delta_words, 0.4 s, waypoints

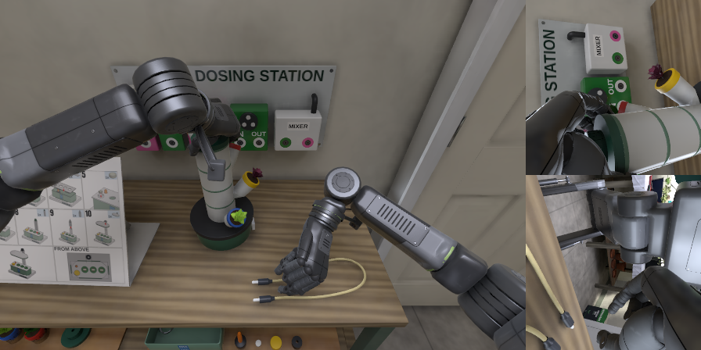R 39 463 251, -73 68 -8, 11 0 -99, 12, tips 15 28 125, 15 66 125, 6 44 74, -10 40 66, -21 39 60. L -113 262 445, -44 75 50, -76 -2 -65, 68, tips 18 -7 125, 21 -91 125, 4 -90 125, -13 -88 122, -28 -86 109. Base. Head 0 33. Camera 549, 0 61 79, 100 0 0

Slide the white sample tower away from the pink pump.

R up 1 near 1 tipaway 0 open 1t500499500i500501500m500500500r500500500l500500500 L left 1 up 12 near 10 tipaway 1 cw 6 tipright 1 close 15t500459491i499524498m500513498r501506500l500500500 B500500500 E500499
